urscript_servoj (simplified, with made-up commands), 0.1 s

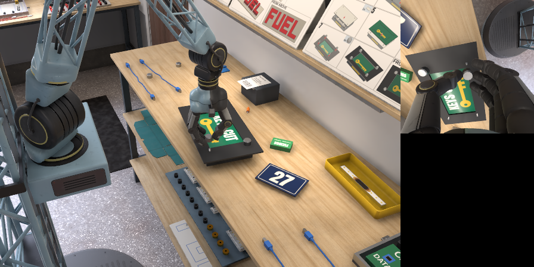R joints 46 20 49 134 -25 36 -139, 507 -20 110, 1 0 -100, -94 33 0, 22, tips 0 -22 175, 30 18 177, 0 22 178, -30 18 177. Torso joints 487. Camera 98 -1019 869, 29 77 -57, 93 -37 -2
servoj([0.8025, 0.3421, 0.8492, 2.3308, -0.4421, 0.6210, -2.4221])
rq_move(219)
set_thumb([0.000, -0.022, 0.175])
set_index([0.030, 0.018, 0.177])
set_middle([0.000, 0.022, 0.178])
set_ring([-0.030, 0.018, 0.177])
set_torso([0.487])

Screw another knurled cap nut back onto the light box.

servoj([0.8113, 0.3434, 0.8510, 2.3301, -0.4433, 0.6215, -2.4372])
rq_move(244)
set_thumb([0.000, -0.018, 0.174])
set_index([0.030, 0.017, 0.177])
set_middle([0.000, 0.016, 0.176])
set_ring([-0.030, 0.017, 0.177])
